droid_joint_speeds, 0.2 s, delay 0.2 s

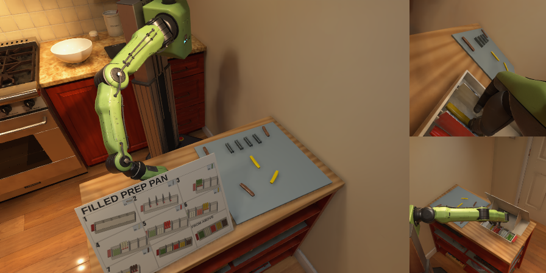R joints -55 88 53 58 42, 286 -639 45, 19 -11 -98, 67 74 4, 5, tips 15 32 125, 16 60 125, 7 44 70, -10 40 63. Torso joints 718. Base. Camera 636 -1067 830, -27 67 -69, 93 36 -1

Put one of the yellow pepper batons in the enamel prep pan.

[0.00, 0.01, -0.04, 0.05, 0.01, 0.95, 0.000, 0.008, -0.004, 0.001, -0.008, -0.001, 0.000, 0.004, 0.014, 0.000, 0.000, 0.010, 0.090, 0.000, 0.000, 0.00]
